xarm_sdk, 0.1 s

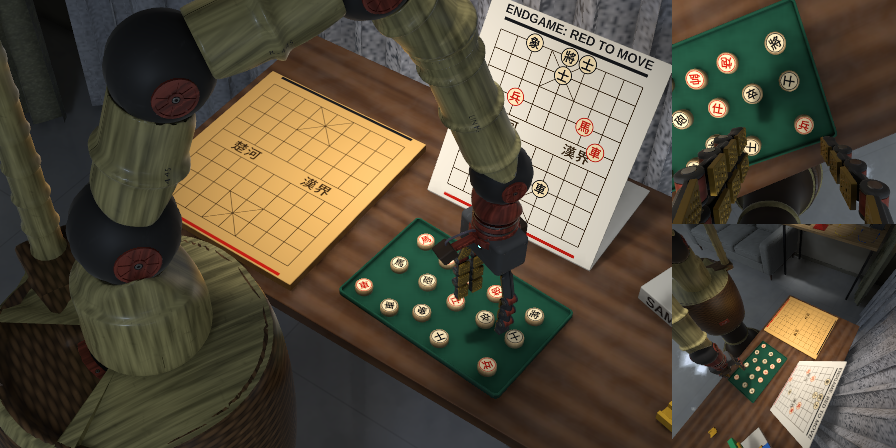R 509 -78 133, 0 1 -100, 0 -100 -1, 72. Base. Camera -164 -852 1449, 32 58 -75, 86 -51 -3
arm.set_servo_cartesian([508.8, -77.9, 132.7, -179.7, 0.1, 0.1])
arm.set_gripper_position(461)
base.move(0.0, 0.0, 0.0)

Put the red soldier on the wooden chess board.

arm.set_servo_cartesian([503.2, -97.9, 95.0, -179.9, -0.3, 0.1])
arm.set_gripper_position(255)
